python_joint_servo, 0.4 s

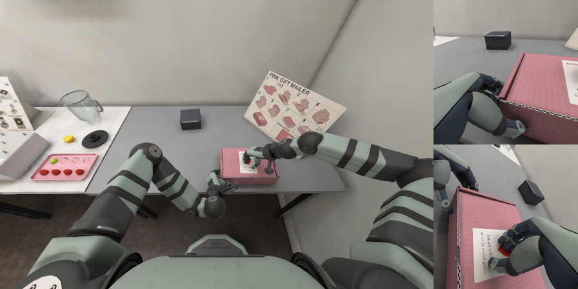R joints 96 57 73 116 41 4 -76, 458 -147 889, -10 9 -99, 71 70 -1, 26, tips 12 18 105, 18 57 106, 3 56 105, -10 58 102. L joints 81 3 38 118 -65 104 -43, 415 -29 846, 47 -53 -71, -75 -66 0, 55, tips 12 -5 104, 18 -74 105, 3 -71 105, -11 -67 102. Torso joints 727. Base. Head 0 52. Camera 129 -1 1453, 61 0 -79, 0 -100 0
right.servo_j([1.670, 1.000, 1.278, 2.025, 0.709, 0.074, -1.331])
right.gripper.move(0.026)
right.move_thumb(0.012, 0.018, 0.105)
right.move_index(0.018, 0.057, 0.106)
right.move_middle(0.003, 0.056, 0.105)
right.move_ring(-0.010, 0.058, 0.102)
left.servo_j([1.415, 0.045, 0.668, 2.067, -1.141, 1.808, -0.747])
left.gripper.move(0.055)
left.move_thumb(0.012, -0.005, 0.104)
left.move_index(0.018, -0.074, 0.105)
left.move_middle(0.003, -0.071, 0.105)
left.move_ring(-0.011, -0.067, 0.102)
torso.move(0.727)
base.move(0.000, 0.000, 0.000)
head.move(0.000, 0.908)

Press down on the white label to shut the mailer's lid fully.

right.servo_j([1.683, 1.036, 1.257, 2.130, 0.736, 0.119, -1.289])
right.gripper.move(0.008)
right.move_thumb(0.013, 0.022, 0.104)
right.move_index(0.018, 0.057, 0.105)
right.move_middle(0.003, 0.057, 0.105)
right.move_ring(-0.010, 0.057, 0.102)
left.servo_j([1.413, 0.047, 0.671, 2.065, -1.142, 1.806, -0.753])
left.gripper.move(0.053)
left.move_thumb(0.013, -0.006, 0.104)
left.move_index(0.018, -0.072, 0.105)
